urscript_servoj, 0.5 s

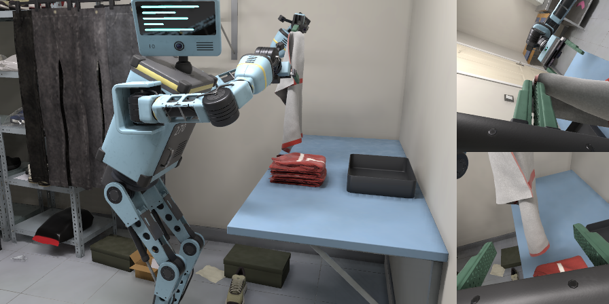R joints 119 21 -63 97 100 -55 -8, 492 94 1222, 14 87 -47, 99 -11 8, 108. L joints 132 46 -45 54 142 -102 -120, 496 310 1414, 0 -97 -24, -17 23 -96, 5. Torso joints 414. Base. Camera 785 -1577 1361, -29 93 -25, 96 30 0
servoj([2.0696, 0.3700, -1.0977, 1.7011, 1.7376, -0.9661, -0.1373]) # right
rq_move(6) # right
servoj([2.3072, 0.8092, -0.7937, 0.9447, 2.4813, -1.7790, -2.0977]) # left
rq_move(244) # left
set_torso([0.414])
set_base([0.000, 0.000, 0.0000])

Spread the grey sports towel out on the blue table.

servoj([2.0816, 0.2993, -1.1019, 1.5892, 1.8123, -0.9862, -0.2253]) # right
servoj([2.3111, 0.8074, -0.7932, 0.9420, 2.4809, -1.7800, -2.0981]) # left
rq_move(255) # left
set_torso([0.413])
